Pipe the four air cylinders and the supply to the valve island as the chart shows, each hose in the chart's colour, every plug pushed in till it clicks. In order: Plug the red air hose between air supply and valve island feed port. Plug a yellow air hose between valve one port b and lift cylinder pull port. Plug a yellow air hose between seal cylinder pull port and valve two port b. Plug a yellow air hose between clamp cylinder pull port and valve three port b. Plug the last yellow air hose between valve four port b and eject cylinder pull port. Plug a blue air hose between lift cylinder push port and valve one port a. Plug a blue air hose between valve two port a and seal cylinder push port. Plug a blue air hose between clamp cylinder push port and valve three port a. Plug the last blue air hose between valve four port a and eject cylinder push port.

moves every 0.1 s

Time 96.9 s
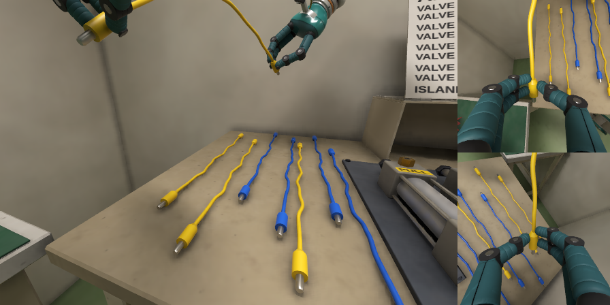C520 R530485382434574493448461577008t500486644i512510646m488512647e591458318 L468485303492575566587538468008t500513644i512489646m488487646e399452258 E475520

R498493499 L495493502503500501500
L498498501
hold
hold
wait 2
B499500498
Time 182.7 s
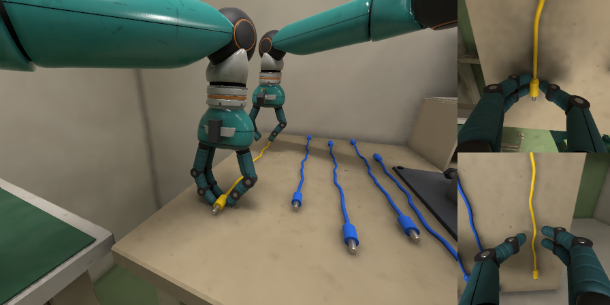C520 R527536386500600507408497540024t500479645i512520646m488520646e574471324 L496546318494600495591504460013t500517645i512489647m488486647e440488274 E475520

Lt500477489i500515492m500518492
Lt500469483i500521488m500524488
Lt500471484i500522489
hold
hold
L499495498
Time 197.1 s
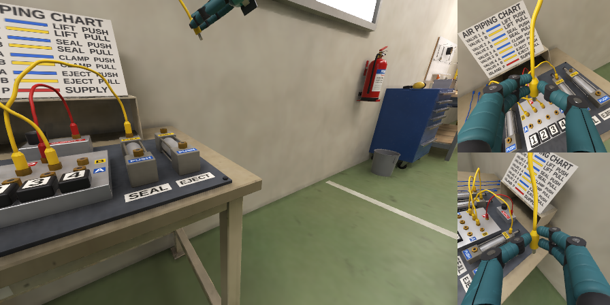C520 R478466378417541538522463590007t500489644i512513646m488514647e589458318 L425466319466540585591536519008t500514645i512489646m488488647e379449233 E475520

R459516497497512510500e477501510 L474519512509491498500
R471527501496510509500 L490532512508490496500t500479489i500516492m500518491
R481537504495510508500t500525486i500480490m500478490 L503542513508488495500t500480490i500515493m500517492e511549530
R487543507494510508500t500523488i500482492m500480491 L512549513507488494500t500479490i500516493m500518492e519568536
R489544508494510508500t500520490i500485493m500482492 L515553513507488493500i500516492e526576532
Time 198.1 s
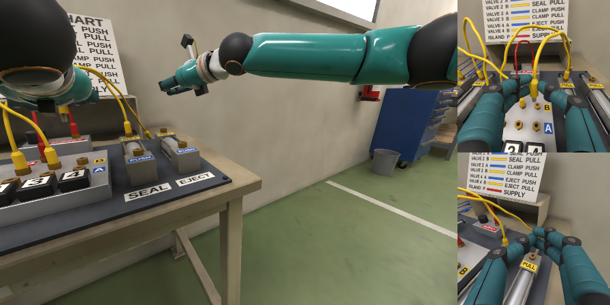C520 R457504384424525560559489580000t500497644i512506646m488506646e571493321 L427510332439526575579509560007t500513644i512490646m488488646e399507248 E475520

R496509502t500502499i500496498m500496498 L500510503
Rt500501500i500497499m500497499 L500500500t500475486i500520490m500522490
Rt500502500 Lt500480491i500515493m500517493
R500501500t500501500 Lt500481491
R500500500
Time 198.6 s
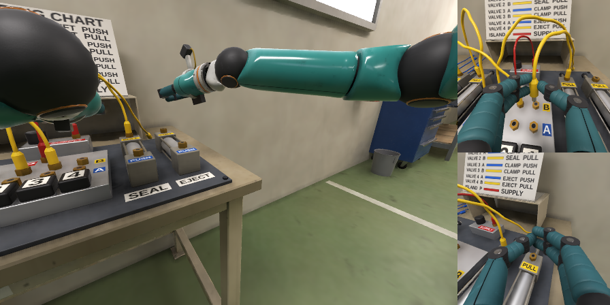C520 R456507384424524561561490579000t500496645i512506646m488505647e570497320 L427513333438524575578509562008t500514645i512490646m488488647e401511248 E475520

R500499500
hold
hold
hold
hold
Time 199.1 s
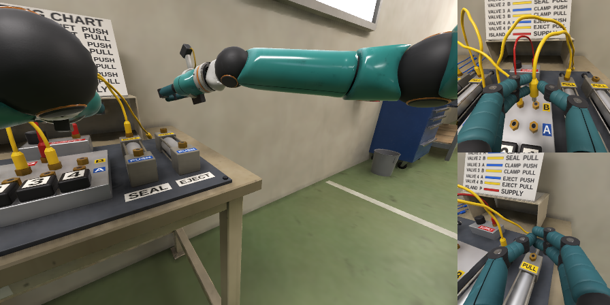C520 R456507384424524561561490579000t500496645i512505646m488505647e570497320 L427513333438524575578509562008t500514645i512489646m488488647e401511248 E475520

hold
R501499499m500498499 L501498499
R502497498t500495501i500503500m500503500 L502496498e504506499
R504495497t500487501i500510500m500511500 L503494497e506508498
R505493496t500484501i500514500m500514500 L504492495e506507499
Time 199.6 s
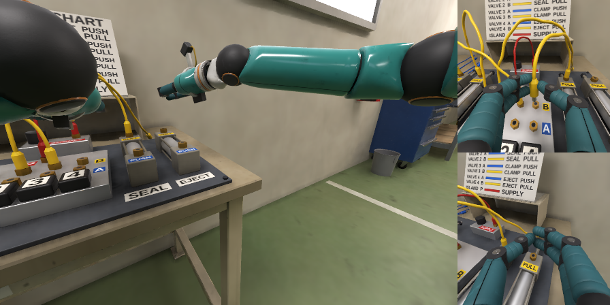C520 R457506383424524561561490579000t500492645i512508646m488508647e571496320 L427511332438524575578509562008t500514645i512489646m488488647e402513247 E475520

R507490495t500487500m500512500 L505488493e507508500
R507489494 L507488492e510511500
R509485493 L507484491500500501500e511510500
R509482492 L507480490500501502500e511508501
R510480492 L508477490500502503500e512508502
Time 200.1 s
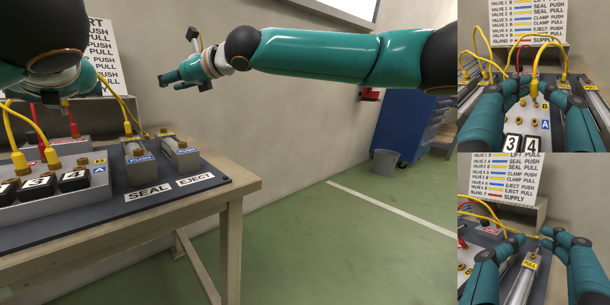C520 R462498380424523561561490579023t500479645i512520646m488519647e576492320 L431503327439524575579510561008t500514645i512490646m488488647e407517247 E475520

R508478493 L507474491499503504500e514509503
R508475494 L506471492498504506500e514507503
R506474495 L505470493498505508500e513505503
R504471497 L503468495498506510500e510503503
R503471497 L502467497497508511500e509501504
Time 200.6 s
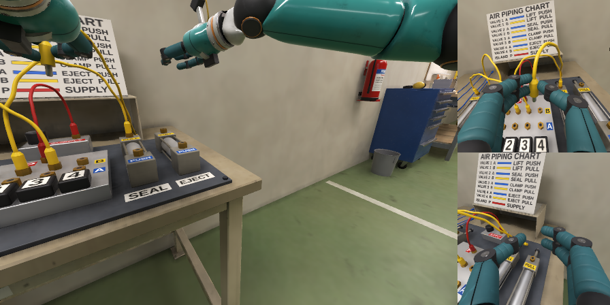C520 R465485377424523561561490579024t500479645i512520646m488519647e580483321 L434488323443519580582522553008t500514645i512490646m488488647e414521249 E475520

R503472497 L501465498496509512500e504495507
R502474497 L499463500496508512500
R503478495499499500500 L498462502497508511500t500479489i500516492m500518492
R504483493499498499500 L498462503498507510500t500476487i500519491m500520490
R506489490499498499500 L498461504498506508500t500480490i500515493m500517492e490472514
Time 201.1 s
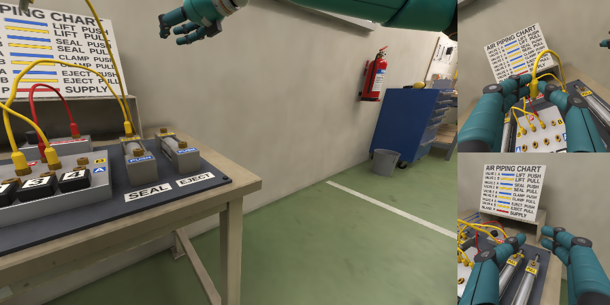C520 R467472374424524560560491580024t500479645i512520646m488519647e582475322 L434468324452514587582542539008t500513645i512490646m488488647e412513254 E475520

R507492488499498500500 L498460505498506507500e492469515
R508497485498497500500 L498460507498505506500e495469514
R509503483498497499500 L497461508499504505500e498469514
R511507481498497499500 L497459509499503503500e500468514
R512512479497497499500 L496460510499502502500e503468513
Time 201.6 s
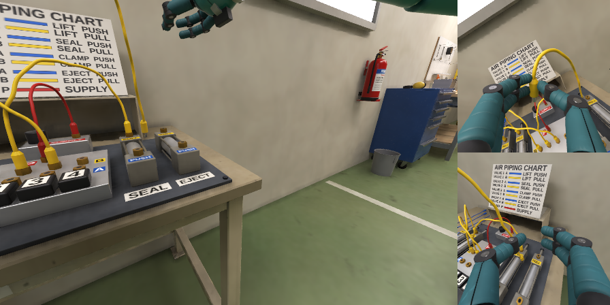C520 R471472366421527556556493583024t500479645i512520646m488519647e589472319 L432446328458513590580551530008t500514645i512489646m488488646e410496262 E475520

R513511478498496500500 L497458510500501502500e504467512
R513513478498496500500 L497461510500501502500e503468510
R512513478497496499500 L497460511500502502500e500465508
R512512478497496499500 L496459510500502502500e499463506
R511512480498497499500 L496462509e501466504
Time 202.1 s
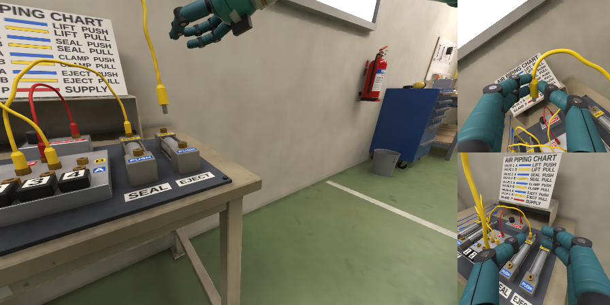C520 R478478354418530549550496587024t500479645i512520646m488520647e599470313 L431424334460512591579555528008t500514645i512490646m488488646e411477267 E475520

R510511482498497499500 L497465509500501501500
R509509484498497500500 L497469508500501501500
R508509486498497500500 L497475507500501502500
R507507488 L498478505500501501500
R505505490499498499500 L498482504500501501500
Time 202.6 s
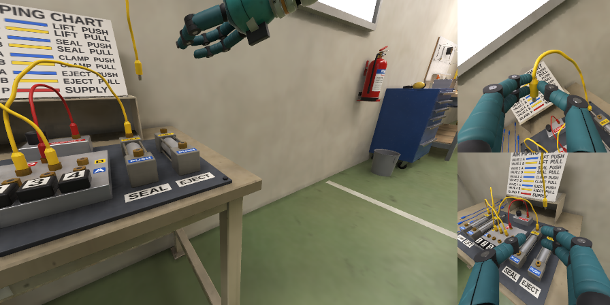C520 R483484345416532544546498589024t500479645i512520646m488520647e606469309 L429409338461512591578557526008t500514645i512489646m488488646e413464269 E475520

R504503493 L499488503
R502503496499499500500 L499492502
R501502498
hold
hold
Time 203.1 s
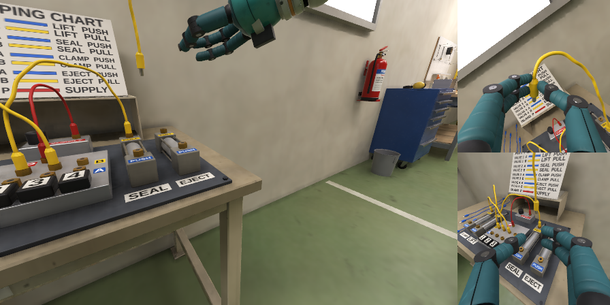C520 R484485343416533542545499589024t500479645i512520646m488520647e607469307 L429405339462512592578557525008t500514645i512489646m488488646e414461269 E475520

L500500500
hold
hold
hold
hold
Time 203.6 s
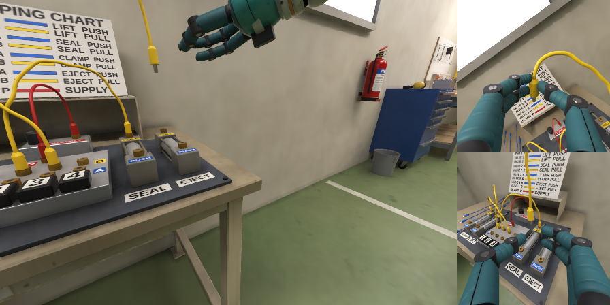C520 R484485343416533542545499589024t500479645i512520646m488520647e607469307 L429405339462511592578557525008t500514645i512490646m488488646e414461269 E475520

hold
hold
hold
hold
hold
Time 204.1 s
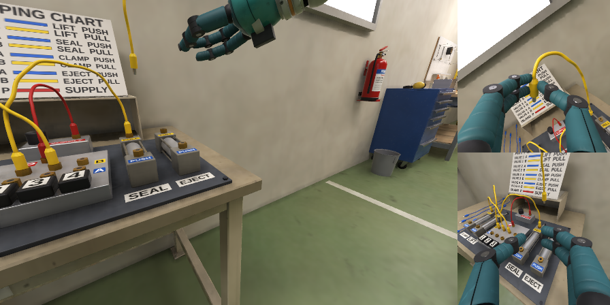C520 R484485343416533542545499589024t500479645i512520646m488520647e607469307 L429405339462512592578557525008t500514645i512489646m488488646e414461269 E475520

hold
hold
hold
hold
hold
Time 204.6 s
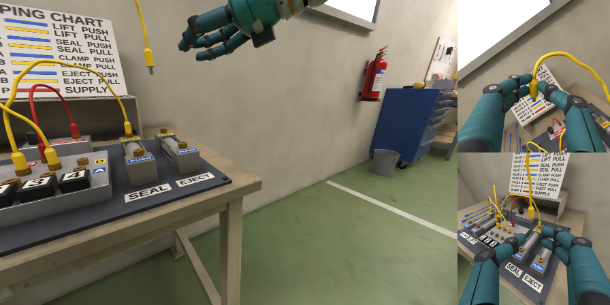C520 R484485343416533542545499589024t500479645i512520646m488520647e607469307 L429405339462512592578557525008t500514645i512489646m488488646e414461269 E475520

hold
hold
hold
hold
hold
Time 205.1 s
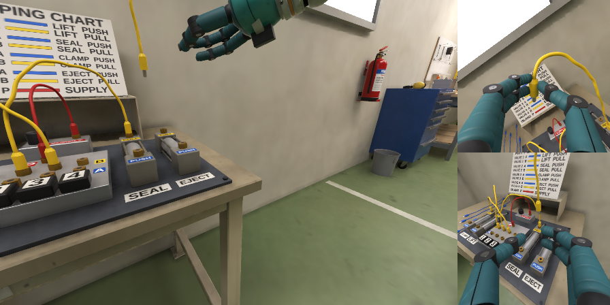C520 R484485343416533542545499589024t500479645i512520646m488520647e607469307 L429405339462512592578557525008t500514645i512489646m488488646e414461269 E475520

hold
hold
hold
hold
hold
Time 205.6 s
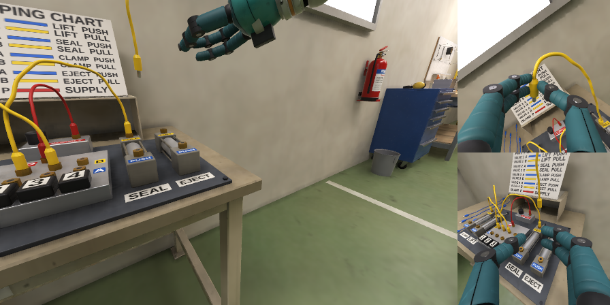C520 R484485343416533542545499589024t500479645i512520646m488520647e607469307 L429405339462512592578557525008t500514645i512489646m488488646e414461269 E475520

hold
hold
hold
hold
hold
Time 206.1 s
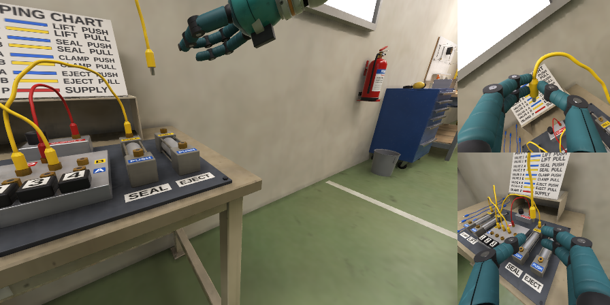C520 R484485343416533542545499589024t500479645i512520646m488520647e607469307 L429405339462512592578557525008t500514645i512490646m488488646e414461269 E475520

hold
hold
hold
hold
hold
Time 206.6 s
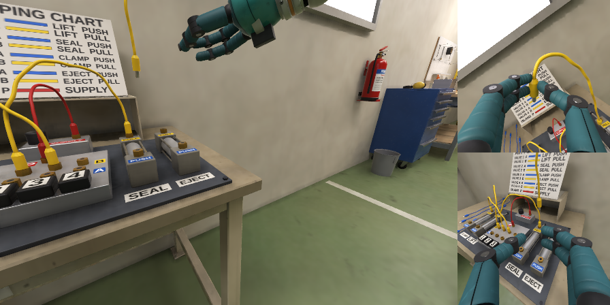C520 R484485343416533542545499589024t500479645i512520646m488520647e607469307 L429405339462512592578557525008t500514645i512489646m488488646e414461269 E475520

hold
hold
hold
hold
hold
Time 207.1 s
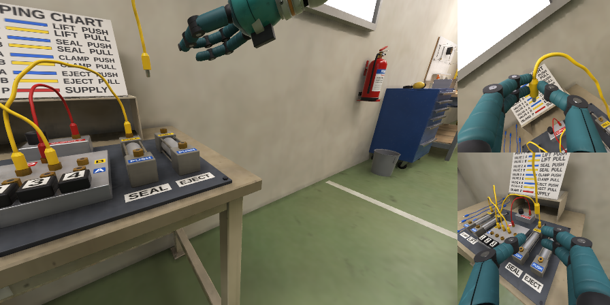C520 R484485343416533542545499589024t500479645i512520646m488520647e607469307 L429405339462512592578557525008t500514645i512489646m488488646e414461269 E475520

hold
hold
hold
hold
hold
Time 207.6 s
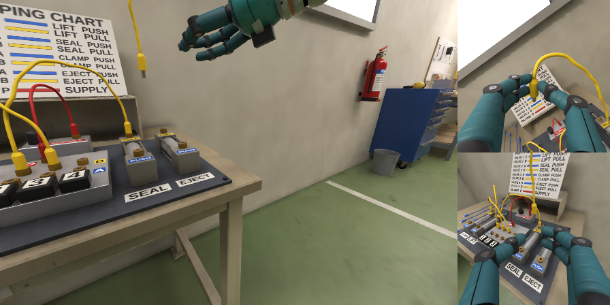C520 R484485343416533542545499589024t500479645i512520646m488520647e607469307 L429405339462512592578557525008t500514645i512489646m488488646e414461269 E475520

hold
hold
hold
hold
hold
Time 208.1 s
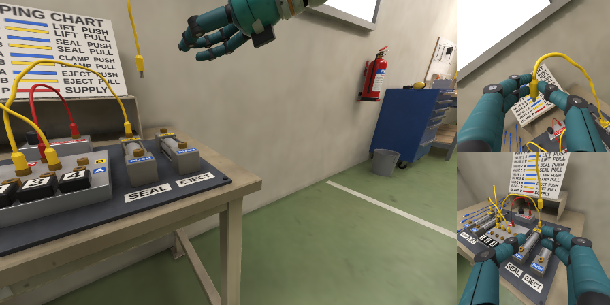C520 R484485343416533542545499589024t500479645i512520646m488520647e607469307 L429405339462512592578557525008t500514645i512489646m488488646e414461269 E475520

hold
hold
hold
hold
hold
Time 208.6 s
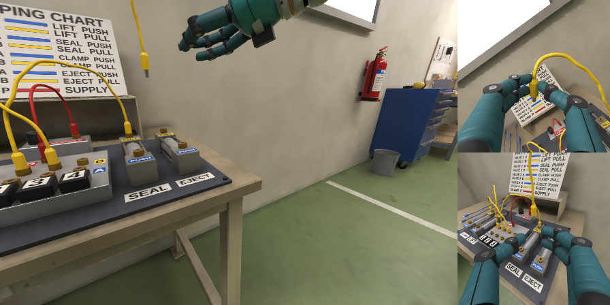C520 R484485343416533542545499589024t500479645i512520646m488520647e607469307 L429405339462512592578557525008t500514645i512489646m488488646e414461269 E475520

hold
hold
hold
hold
hold
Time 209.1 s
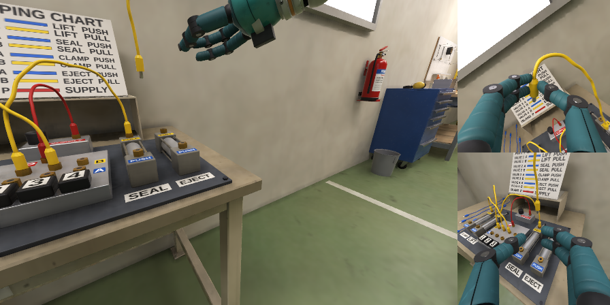C520 R484485343416533542545499589024t500479645i512520646m488520647e607469307 L429405339462512592578557525008t500514645i512489646m488488646e414461269 E475520

hold
hold
hold
hold
hold
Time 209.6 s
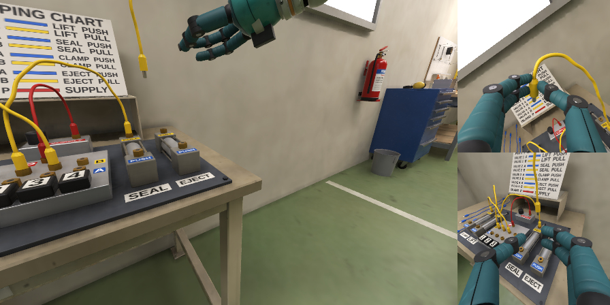C520 R484485343416533542545499589024t500479645i512520646m488520647e607469307 L429405339462512592578557525008t500514645i512489646m488488646e414461269 E475520

hold
hold
hold
hold
hold
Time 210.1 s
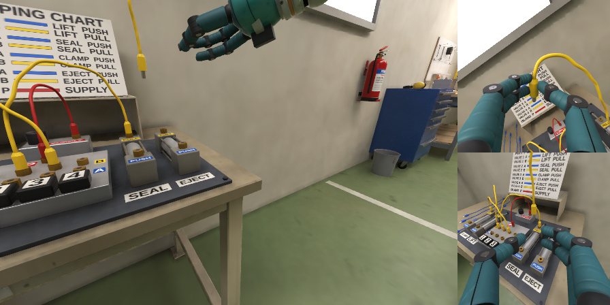C520 R484485343416533542545499589024t500479645i512520646m488520647e607469307 L429405339462512592578557525008t500514645i512489646m488488646e414461269 E475520

R496500503501500501500t500498500i500502500m500502500
R492501507501500503500t500495500i500505500m500505500
R485502512502500505500t500496500e487518510
R480502516503500507500e482526512
R476503518504500509500e479533512
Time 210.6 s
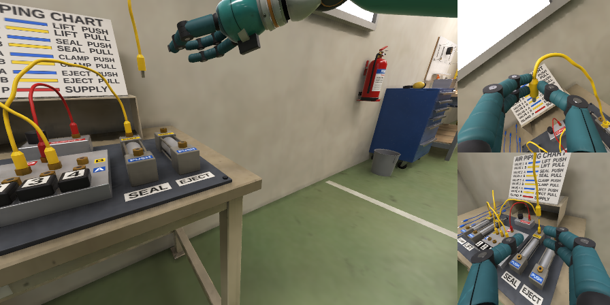C520 R478485348413526543544499590032t500475645i512524647m488524647e602476311 L429405339462512592578557525008t500514645i512489646m488488646e414461269 E475520

R476502520505501510500
R476504519504501509500
R478503518504500508500
R484502513503500506500
R489501508502500504500
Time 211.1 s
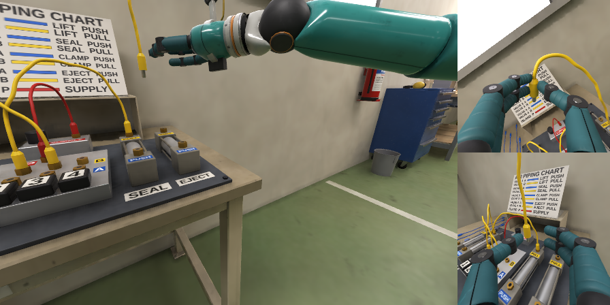C520 R466486357411509544545499590033t500475645i512525647m488524647e590492315 L429405339462512592578557525008t500514645i512489646m488488646e414461269 E475520

R495500504
R498500501500501501500
R500500500
hold
hold
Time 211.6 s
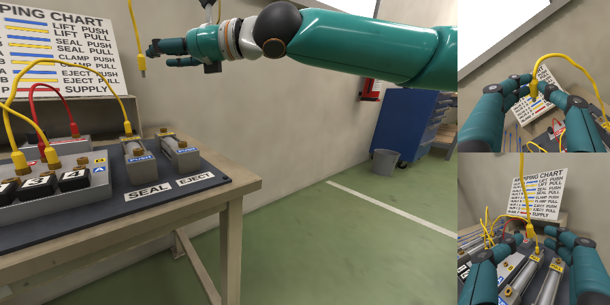C520 R465486359411507545545500589033t500475645i512525647m488524647e588495315 L429405339462512592578557525008t500514645i512489646m488488646e414461269 E475520

hold
hold
hold
hold
hold
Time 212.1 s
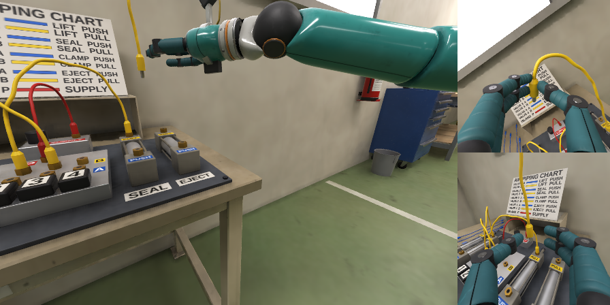C520 R465486359411507545545500589033t500475645i512525647m488524647e588495315 L429405339462512592578557525008t500514645i512489646m488488646e414461269 E475520

hold
hold
hold
hold
hold
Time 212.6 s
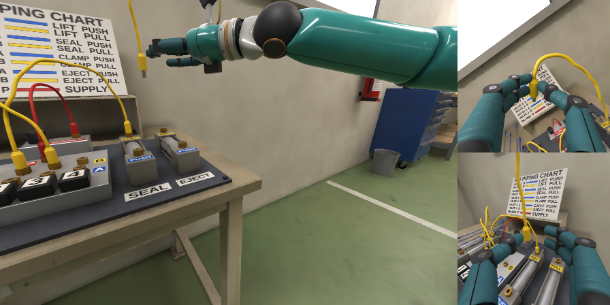C520 R465486359411507545545500589033t500475645i512525647m488524647e588495315 L429405339462512592578557525008t500514645i512489646m488488646e414461269 E475520

hold
hold
hold
hold
hold
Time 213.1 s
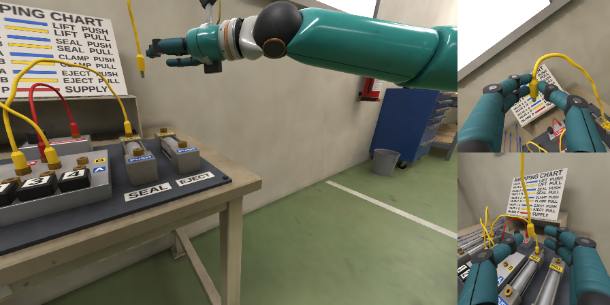C520 R465486359411507545545500589033t500475645i512525647m488524647e588495315 L429405339462512592578557525008t500514645i512489646m488488646e414461269 E475520

hold
hold
hold
hold
hold
